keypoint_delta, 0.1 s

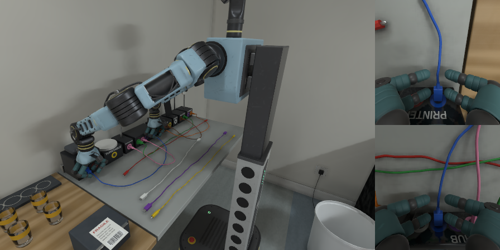R -180 542 1039, 1 100 -2, -54 -1 -84, 21, tips 19 -19 109, 19 19 109, -19 19 109, -19 -19 109. L -400 542 681, 0 100 0, -53 0 -85, 21, tips 19 19 109, 19 -19 109, -19 -19 109, -19 19 109. Base. Camera 566, 1 40 92, 100 -2 0

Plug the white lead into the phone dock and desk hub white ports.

R525483495508499498492499499t500499500i500501500m500501500r500499500 L525482491506500492498500506t500502500i500499500m500499500r500501500
